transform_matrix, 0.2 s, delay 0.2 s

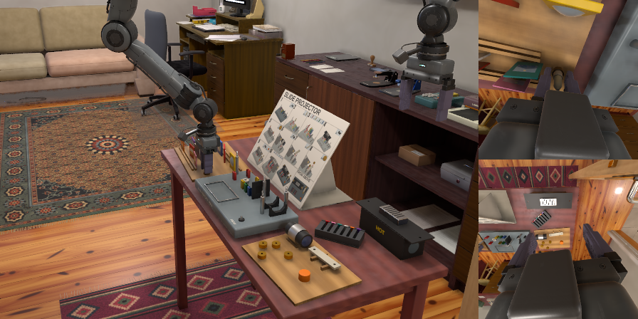R 417 -487 386, 0 0 -100, 0 -100 0, 94. L 202 186 34, 0 0 -100, -21 -98 0, 29. Base. Camera -540 -1175 718, 50 77 -39, 84 -54 1
right matrix: 1.000 0.000 0.000 0.417 0.000 -1.000 0.000 -0.487 0.000 0.000 -1.000 0.386; gripper: 0.094
left matrix: 0.978 -0.208 0.000 0.202 -0.208 -0.978 0.002 0.186 -0.001 -0.002 -1.000 0.034; gripper: 0.029
base: 0.000 0.000 0.000

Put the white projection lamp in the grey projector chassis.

left matrix: 0.978 -0.209 0.001 0.202 -0.209 -0.978 0.001 0.186 0.001 -0.001 -1.000 0.034; gripper: 0.000
